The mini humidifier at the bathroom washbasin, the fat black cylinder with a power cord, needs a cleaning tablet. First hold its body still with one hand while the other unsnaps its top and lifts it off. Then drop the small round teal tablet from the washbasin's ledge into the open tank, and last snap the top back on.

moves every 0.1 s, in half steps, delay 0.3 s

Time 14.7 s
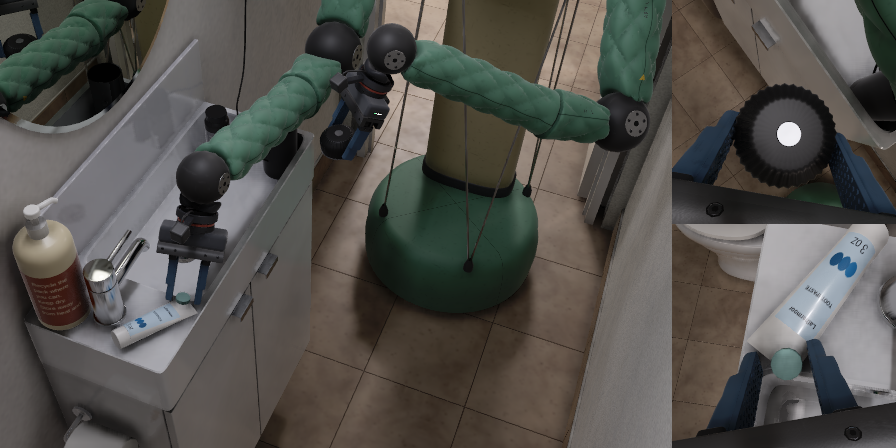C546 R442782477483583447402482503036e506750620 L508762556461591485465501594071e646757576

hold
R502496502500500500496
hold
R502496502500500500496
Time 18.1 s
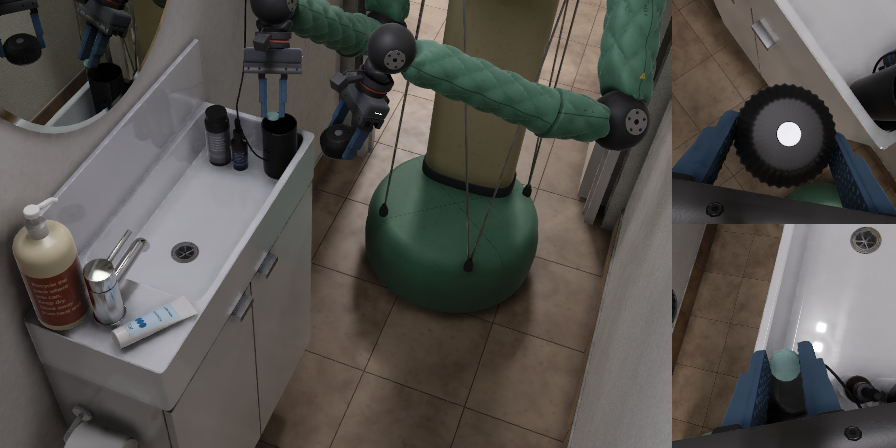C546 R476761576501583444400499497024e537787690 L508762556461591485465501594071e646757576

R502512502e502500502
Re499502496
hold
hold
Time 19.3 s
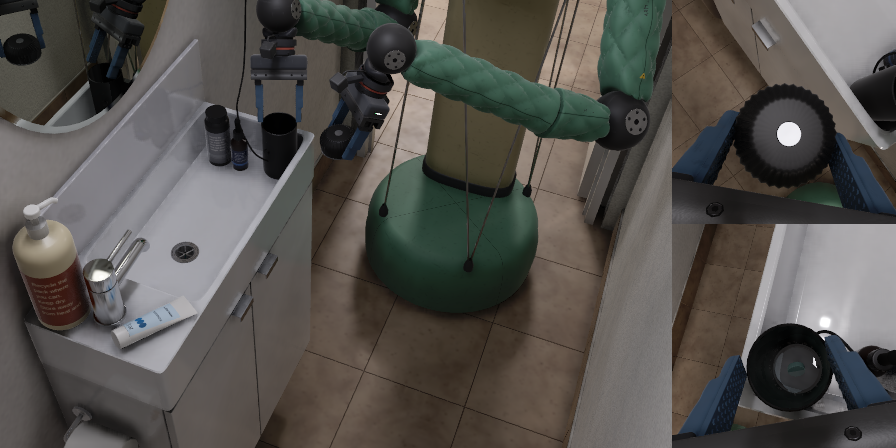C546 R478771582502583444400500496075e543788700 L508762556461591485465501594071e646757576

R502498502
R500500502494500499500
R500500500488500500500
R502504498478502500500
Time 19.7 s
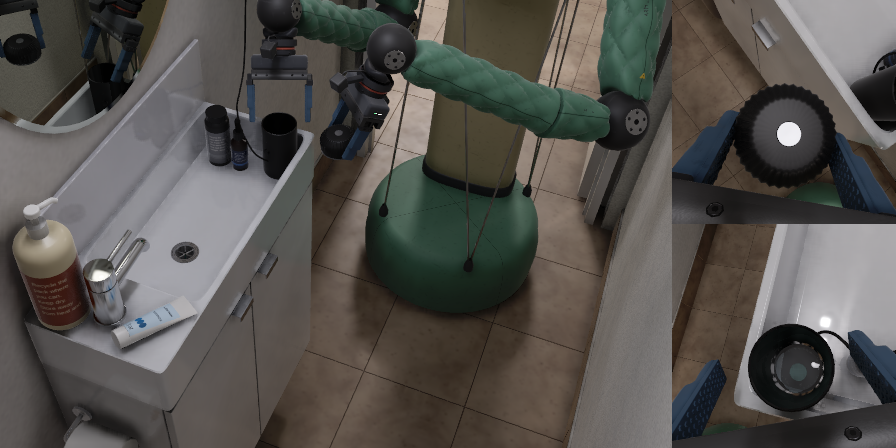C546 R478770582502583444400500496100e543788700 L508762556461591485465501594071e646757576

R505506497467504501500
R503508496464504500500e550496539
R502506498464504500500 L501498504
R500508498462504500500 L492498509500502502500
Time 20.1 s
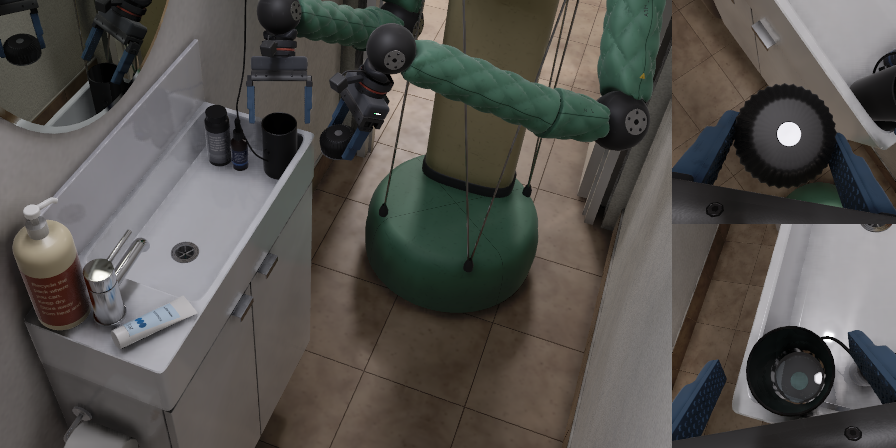C546 R478772581502575434400500497100e547788703 L508762556461591485465501594071e646757576

R500510498464504500500 L485496516500504502500
R500506500475502502500e505498533 L488496512
Re470504535
Re452504531
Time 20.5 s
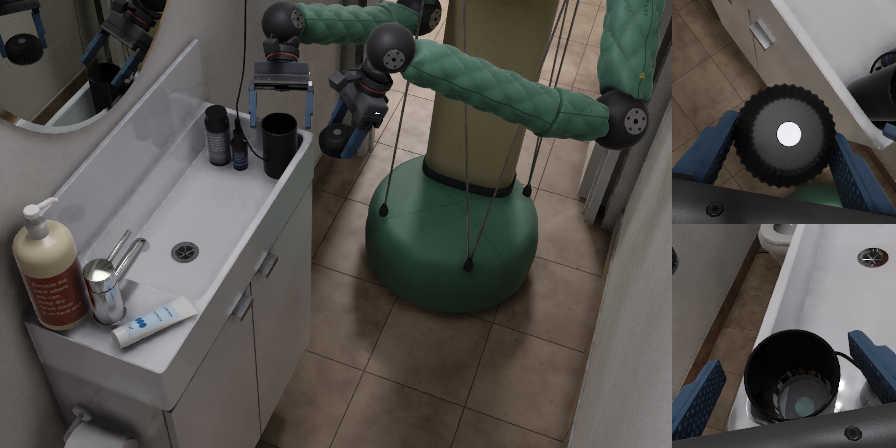C546 R479774581500555417400500500100e559787712 L507762557460591485466500594071e646757577

Re453502527
R502498500496500499500e461500528 L494496509500502502500
R502504500482502499500e489498531 L473496528499506504500e474506512
R502512500470502499496 L454494545499510506500
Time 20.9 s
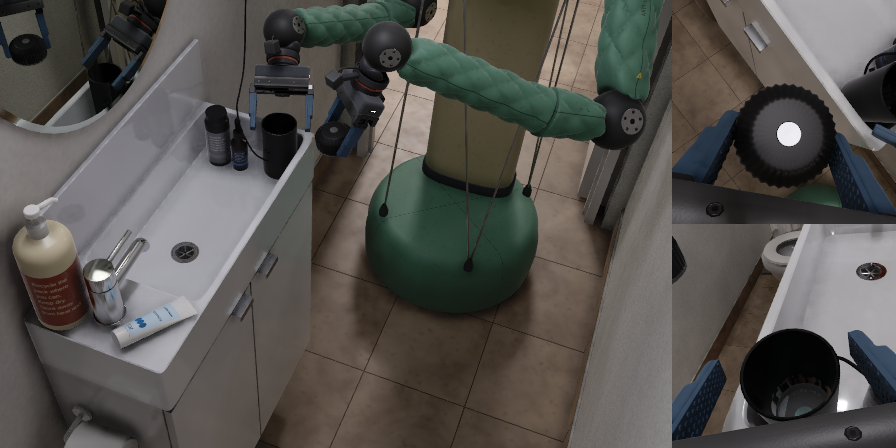C546 R478775581499549413400499500100e556787720 L506762558460591485466500594071e644757577

R500520502464502500500 L442494553499510506500
R498520500465504500495 L440494553499512506500
R500518500476504500500 L440494553499512506500
R502512500486502500460 L442494553497512506500e451504516
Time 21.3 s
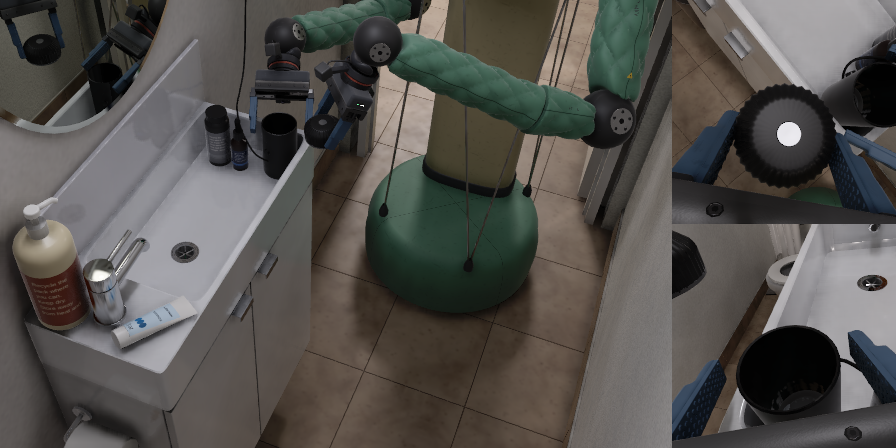C546 R478777580499536407400500501096e554786728 L499762565457589487471500596071e640758579

R502504502494500501460 L444496554497512506500
R502498502498500502460 L449504552499510506500
R502498502500500500490 L461516538499508506500
R502498500500500500490 L473524528499506504500
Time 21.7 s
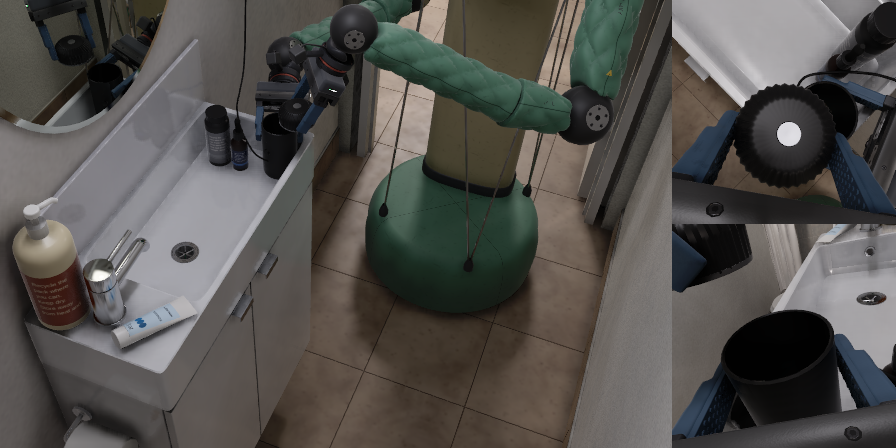C546 R478780580497521402400501503072e555785734 L486761576453587490480500598071e630759581

R504498501500500502490 L487522514500504502500
L495514507
hold
hold
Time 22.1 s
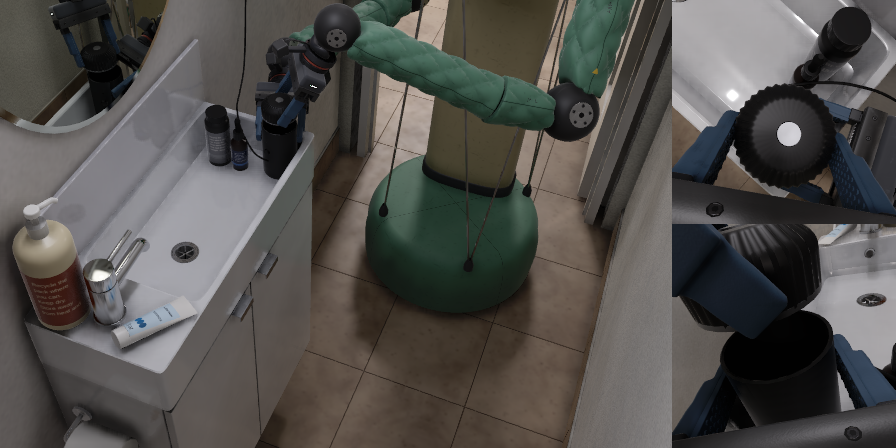C546 R478780580497521402400501503072e554785734 L478765583450586492485501599071e624760584

R502498502500500500500
hold
hold
hold
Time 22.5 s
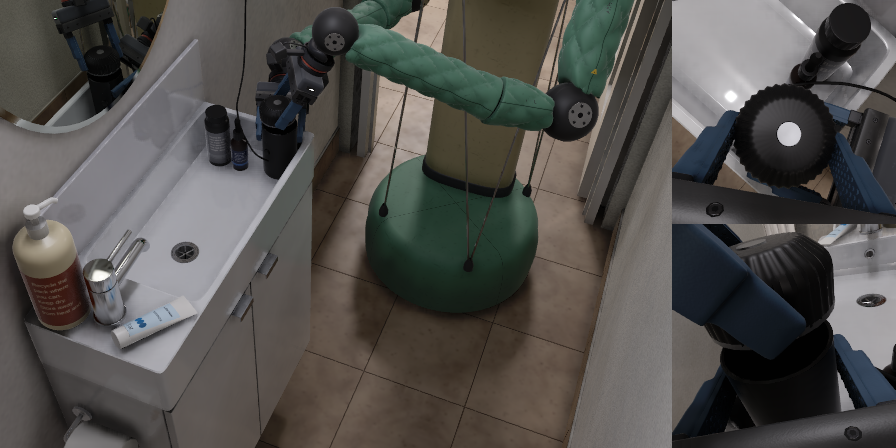C546 R478780580497520402400500503072e555785734 L477767584449586492485500599071e624760585

L504506503
L506514503
L506522503
L504522503
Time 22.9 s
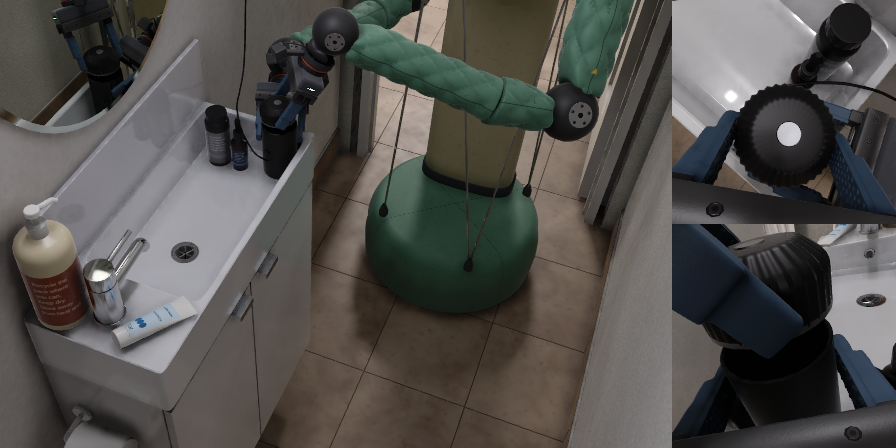C546 R478780580497520402400501503072e555785734 L477767583449586492485500599071e624760585

L504520503
L504518503
L504520503
L502522500
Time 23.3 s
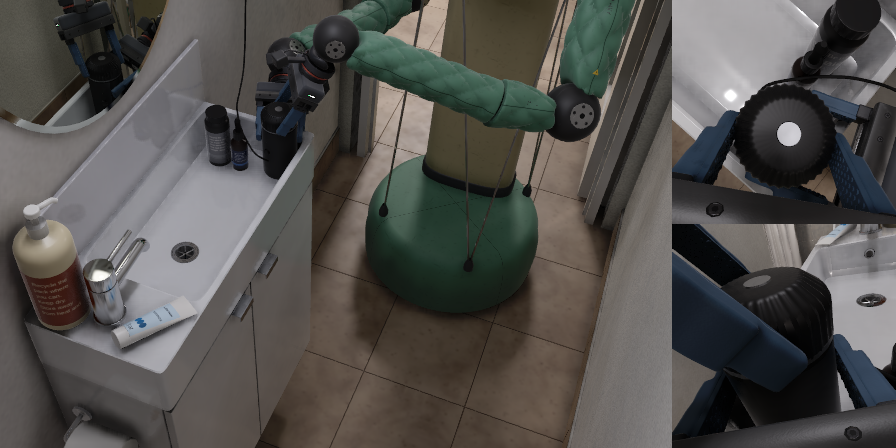C546 R478780580497520402400501503072e555785734 L477772584449586492485500599071e625761586

L502522500
hold
L504514503
L504506503e497502508
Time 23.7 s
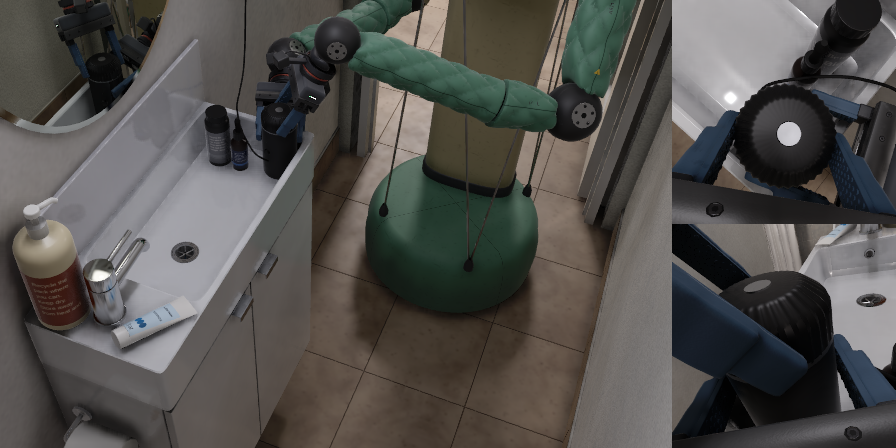C546 R478780580497521402400501503072e554785734 L478772584448585492485501599071e626762587

L504498503
L504494503
L504492503
hold
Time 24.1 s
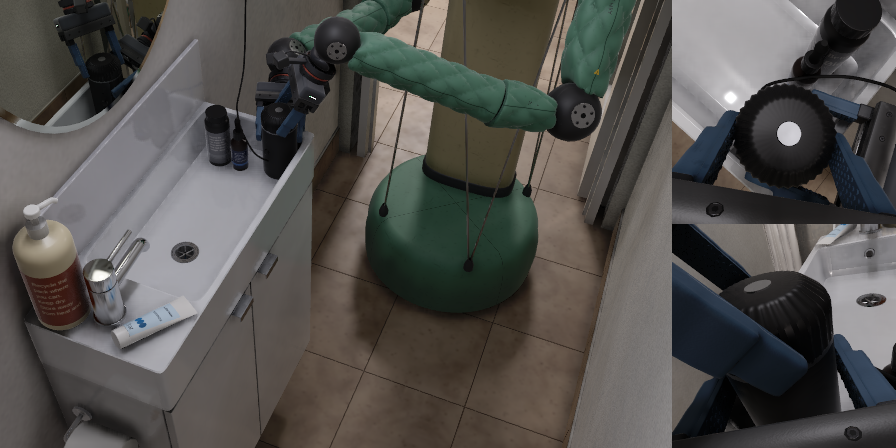C546 R478780580497521402400501503072e554785734 L478772584449585492485501599071e626762587

hold
R504498501500500502523 L504492501502500500519
hold
hold
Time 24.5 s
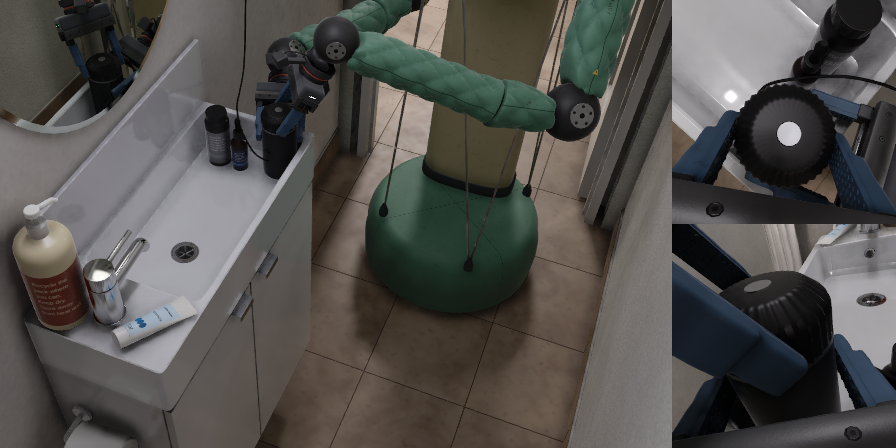C546 R478780580497521402400501503072e555785734 L477772584449586492485501599071e626762587

R502496502
hold
hold
R503494507 L504494503
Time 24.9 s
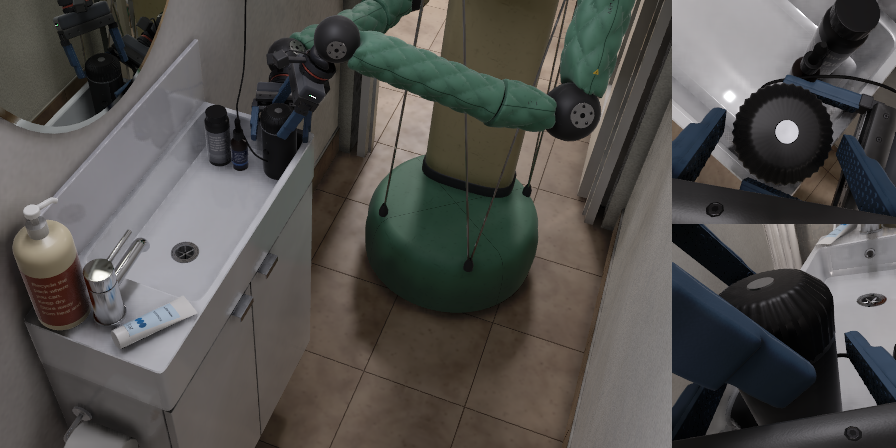C546 R478781580497520402400500503095e555785735 L478771584449586492485500599090e626762587

R503488519 L506484503
R506480539 L510468502
R508470560502502500500 L514450500
R514466575504506499500 L523438496
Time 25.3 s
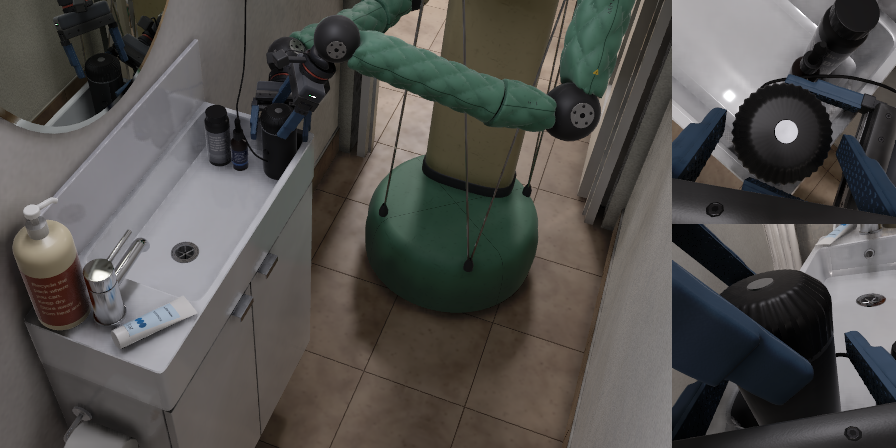C546 R478780581497520402400500503095e555785735 L478771584449586493485500599090e626762587

R519464580508512499500e537480557 L533434487
R523470569508514499500e529478560 L542436479
R520478548506512499500e515484545 L547444475
R512488526504506501500e504490525 L541454474
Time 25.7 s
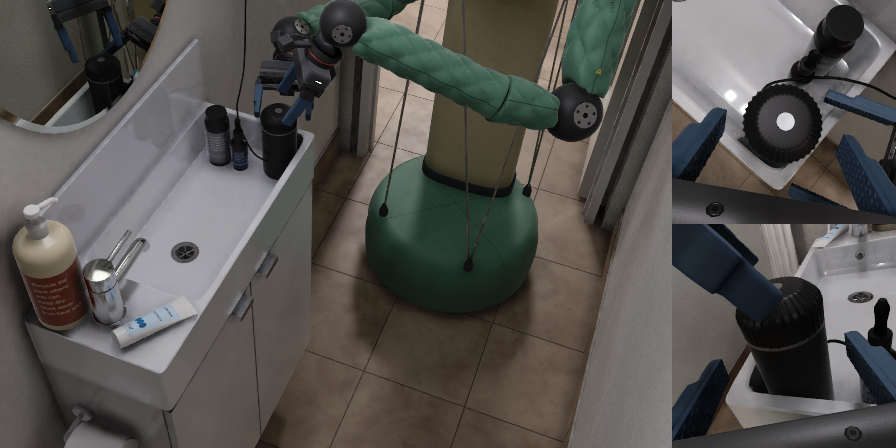C546 R479774594494523403400501506095e559782744 L481761583449586492485500599090e626760584

R504494511502502500500e497498506 L530470481
Re496500497 L516482490
L509492497
hold
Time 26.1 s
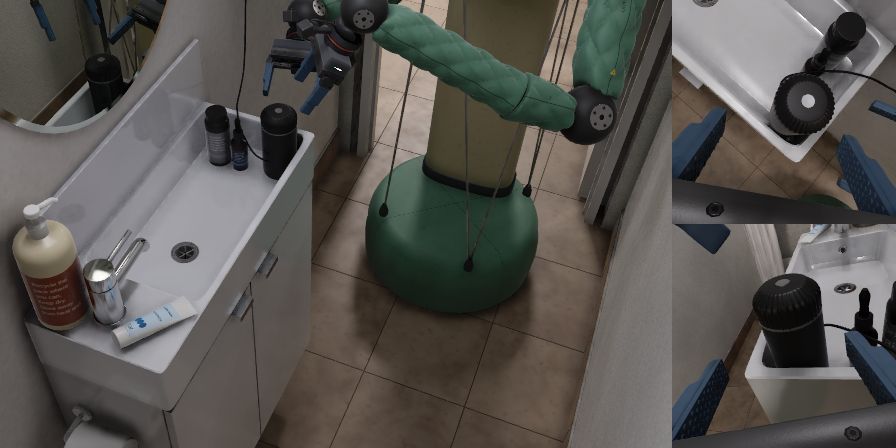C546 R483771603487527405401500513095e564778755 L490750578449586493485500599090e631757579

hold
hold
R502496500
hold
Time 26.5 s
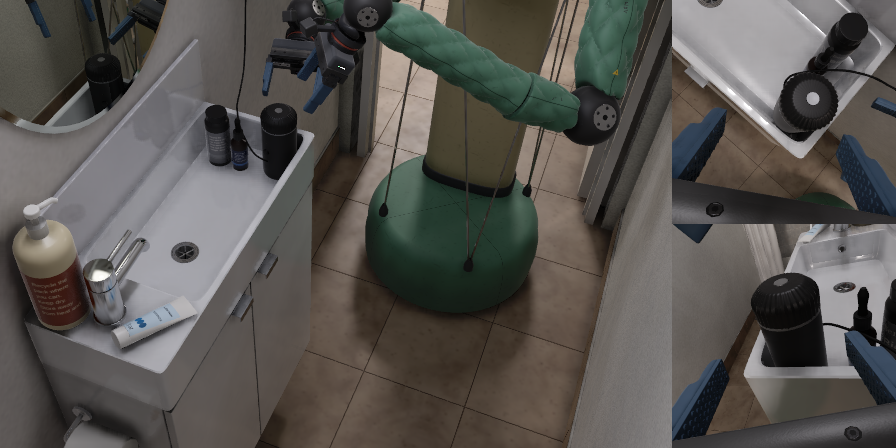C546 R482771603487527405401501513095e564778755 L491749577449586493485500599090e632756578

R502498498 L504498501
L504498501
hold
hold
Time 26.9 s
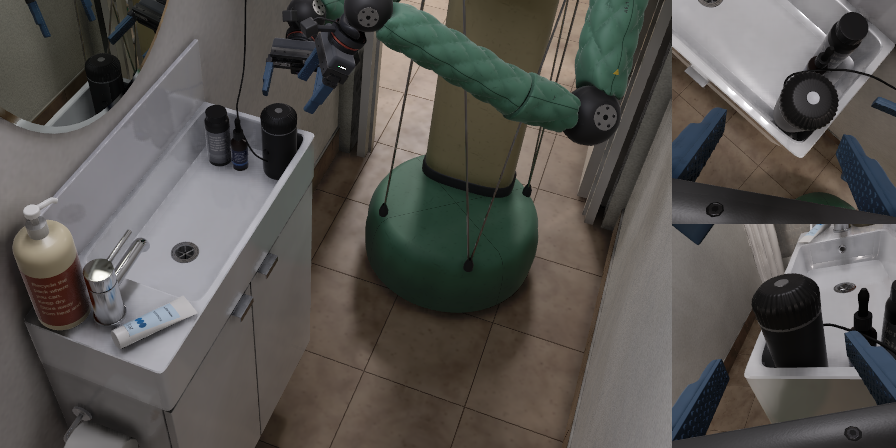C546 R482771603487527405401501513095e564778755 L491749577449586493485500599090e632756578

hold
hold
hold
hold
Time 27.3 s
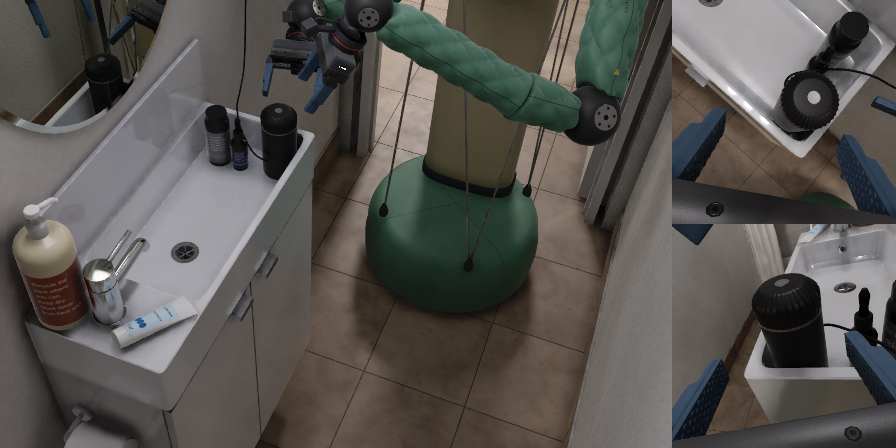C546 R483771603487527405401501513095e564778755 L491749577449586493485500599090e632756578

hold
hold
hold
hold
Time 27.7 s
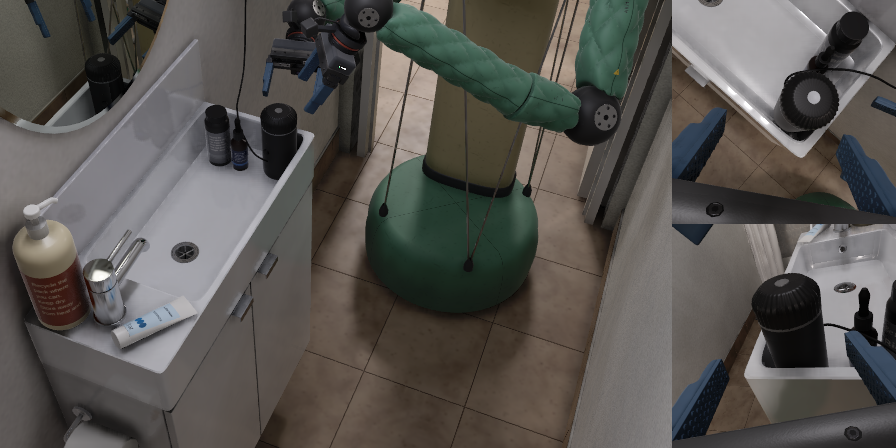C546 R483771603487527405401501513095e564778755 L491749577449586493485500599090e632756578

hold
hold
hold
hold
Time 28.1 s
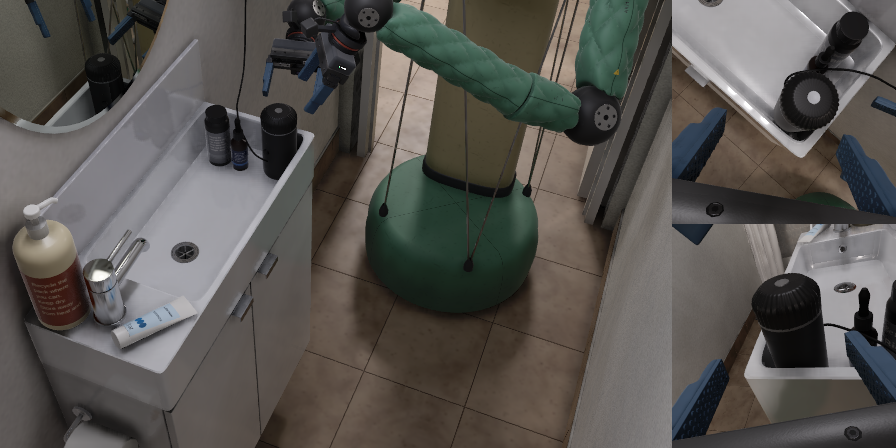C546 R483771603487527405401501513095e564778755 L491749577449586493485500599090e632756578

hold
hold
hold
hold
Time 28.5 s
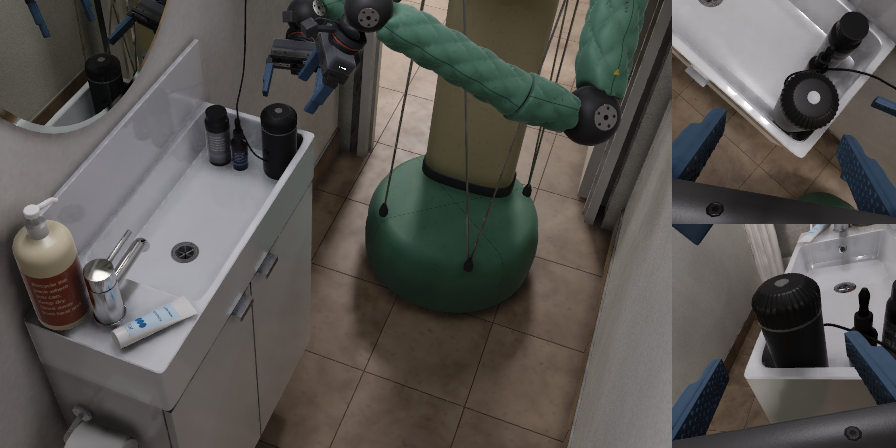C546 R483771603487527405401501513095e564778755 L491749577449586493485500599090e632756578

done
